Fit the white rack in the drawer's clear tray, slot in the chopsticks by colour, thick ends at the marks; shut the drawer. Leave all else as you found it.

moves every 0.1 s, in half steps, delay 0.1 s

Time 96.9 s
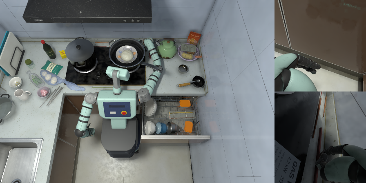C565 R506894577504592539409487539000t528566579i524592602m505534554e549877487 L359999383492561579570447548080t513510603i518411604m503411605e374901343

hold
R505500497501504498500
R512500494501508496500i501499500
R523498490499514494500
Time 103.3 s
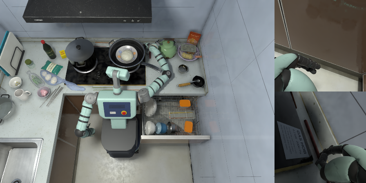C565 R527896567506596528450479584000t528566579i524590602m505534554e569875472 L359999383492561579570447548080t513510603i518411604m503411605e374901343

R500470497i500500501
R498472496i500504499
R500478497
Ri500503499
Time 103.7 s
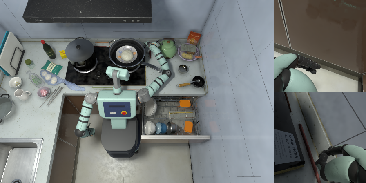C565 R527891567507596527450479584000t528566579i524590603m505534554e568873473 L359999383492561579570447548080t513510603i518411604m503411605e374901343

R498494499
hold
hold
R492486501503498500500
R488474506506498499500
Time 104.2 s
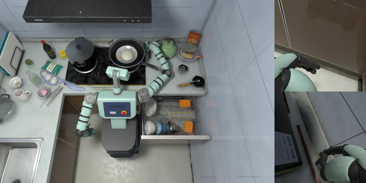C565 R527890567507596527450480584000t528566579i524592602m505534554e568872473 L359999383492561579570447548080t513510603i518411604m503411605e374901343

R491472508503500500500
R497474508497502500500
R500484503496502499500
hold
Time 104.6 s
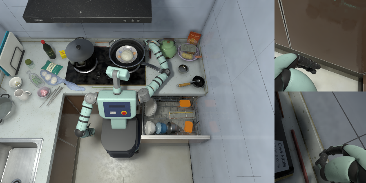C565 R525885569507596528449479584000t528566579i524592602m505534554e565871476 L359999383492561579570447548080t513510603i518411604m503411605e374901343

R500496497
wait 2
Rt499494507i498500500
Rt497476521i495499501m500501502
Rt492451526i491498501m501502505
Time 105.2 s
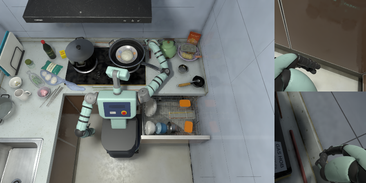C565 R525884569507596527450480584000t528565580i523592602m505534554e565870476 L359999383492561579570447548080t513510603i518411604m503411605e374901343

Rt489437518i492497501m501501506
Rt488447506i494497501
Rt491467498m500502504
Rt495484497
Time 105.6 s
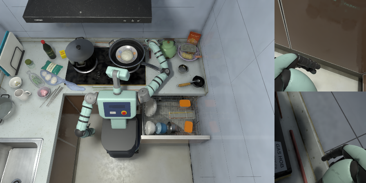C565 R525884569507596527450480584044t518506607i514590603m505535560e565870476 L359999383492561579570447548080t513510603i518411604m503411605e374901343

hold
hold
R499498502496502502500t500507500i500491499
R496500505492504504500t500512497i500484492
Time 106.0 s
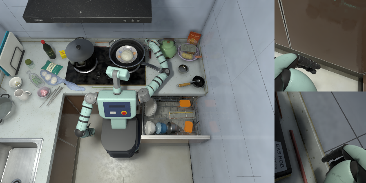C565 R525884569507596527450480584060t513490603i513589604m505537562e565870476 L359999383492561579570447548080t513510603i518411604m503411605e374901343

R494502511488506506500t500515490i500484488
R494502513484508508500t500513487i500489488
R495500516483508509500t500510490i500491494
R495498516483508509500t501510494i501490498
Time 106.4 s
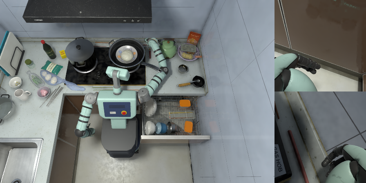C565 R524886571504598518454486588034t513507596i513569593m505537562e560869480 L359999383492561579570447548080t513510603i518411604m503411605e374901343

R494496513485510509500t501510498i501489500
R496492512488510508500t501512499i501488500
R497490510490510510500i501495500
R498490509493510509500i501495500
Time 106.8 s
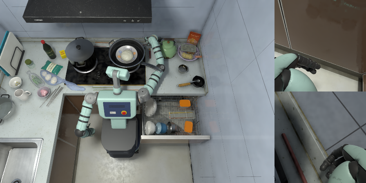C565 R523885575497600505461494592016t514519591i514557592m505537562e552867485 L359999383492561579570447548080t513510603i518411604m503411605e374901343

R498490506497512510500t501504500i501497500
R498492506497512510500t500498500i500498499
R498494503497514510500i500496499m500500498
R494498501498516512500t500501500i500499500m500499500
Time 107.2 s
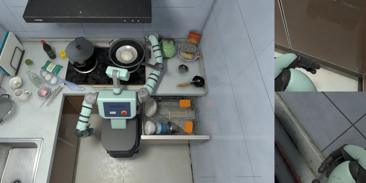C565 R523884577489599501470496595007t515525591i515552592m505537562e548865487 L359999383492561579570447548080t513510603i518411604m503411605e374901343

R496502499501516511500t500504500m500500501
R496508499500516510500m500500501
R494514498500518510500t500500499i500499500
R491516495500520510500t500500499i500498499m500500498
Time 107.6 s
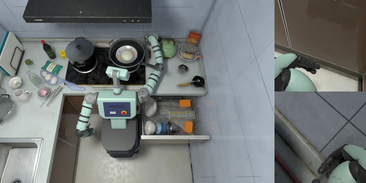C565 R521886578480598502484495599005t514526591i515551591m505536562e551867486 L359999383492561579570447548080t513510603i518411604m503411605e374901343

R492520494498520509500t500499500i499500500m499500500
R494520495498518509500t500502499i500498499m500500499
R495514496499512507500t500502500m500500498
R495506496499508504500t500501500i500501500m500500501
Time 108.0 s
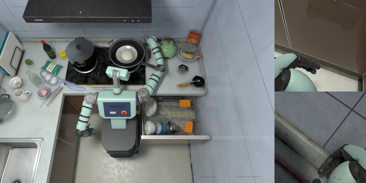C565 R519890577475597504498495600005t514526590i515550591m505536562e553869484 L359999383492561579570447548080t513510603i518411604m503411605e374901343

R497502498t500501501
hold
Ri500501501
hold
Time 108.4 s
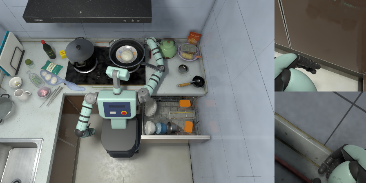C565 R519892577473596505501495600003t515528591i515551592m505536562e554870484 L359999383492561579570447548080t513510603i518411604m503411605e374901343

hold
R501500498502498497500
R501506498502498494500
R501512498
R500516497
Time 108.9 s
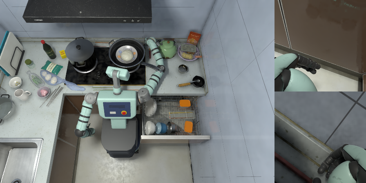C565 R519893577475597505500494600003t515528591i515551592m505536562e554871484 L359999383492561579570447548080t513510603i518411604m503411605e374901343

R500514497501500498500
R501510498
R501506498
hold
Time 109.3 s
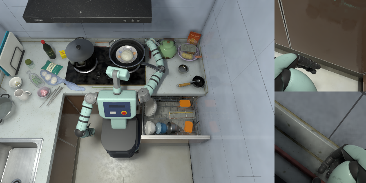C565 R519897577476597506500494600003t515528591i515551592m505536562e555873484 L359999383492561579570447548080t513510603i518411604m503411605e374901343

R498500499
R498500499
R500500497
hold
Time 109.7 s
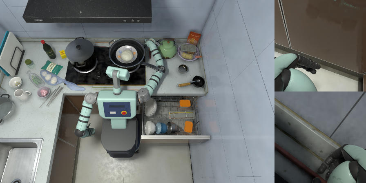C565 R519898577476597506500494600003t515528590i515551592m505536562e555873484 L359999383492561579570447548080t513510603i518411604m503411605e374901343

hold
Rt500502500i500497500
Rt500504500i500495500
Ri500495500
Rt500504500i501495499
Rt500500499i500498499
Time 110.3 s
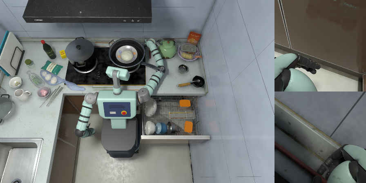C565 R519898577476597506500494600000t515531590i515548592m505536562e555873484 L359999383492561579570447548080t513510603i518411604m503411605e374901343

Rt500502498i501496497m500500498
Rm500500497
Rt501503499i501496498
Rm500500497
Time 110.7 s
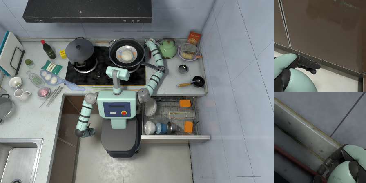C565 R519898577476597506500494600000t515531590i516547591m505536560e555873484 L359999383492561579570447548080t513510603i518411604m503411605e374901343

hold
Rm500500497
hold
R498492499t500503499i500497499m500500498
R498486499t500502499m500501498
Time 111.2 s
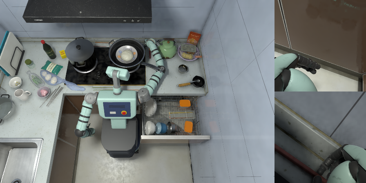C565 R519898577476597506500494600000t515531590i516546592m505536557e555873484 L359999383492561579570447548080t513510603i518411604m503411605e374901343

R500474497i500498499m500501499
R500466497m500500501
R500464497
R500466497
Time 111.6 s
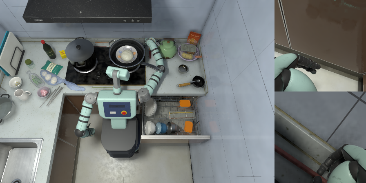C565 R519893577476597506500494600000t515531590i515546592m505537555e554871484 L359999383492561579570447548080t513510603i518411604m503411605e374901343

R500480497
hold
hold
R501486498496496502500
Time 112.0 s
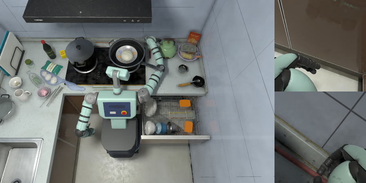C565 R519889577476597506500494600000t515531590i515547592m505537556e553869484 L359999383492561579570447548080t513510603i518411604m503411605e374901343

R501474496493490502500
R500456490494484501500
R504436485496482499500
R508418481503486492500
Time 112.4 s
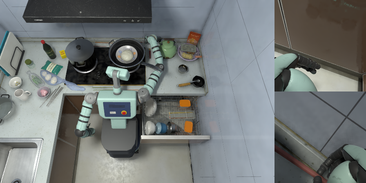C565 R519884577475597500493498600000t515531590i515547592m505537556e550866486 L359999383492561579570447548080t513510603i518411604m503411605e374901343

R510410477512490484500
R519414477521496481500
R522422476526502480500
R530430475526506480500
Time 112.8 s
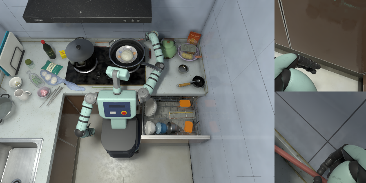C565 R523866573484599507485491598000t515531590i515547592m505537556e552858484 L359999383492561579570447548080t513510603i518411604m503411605e374901343

R535434472526508480500
R545436467525506482500
R554440461522502482500
R559450455517498485500e544488458
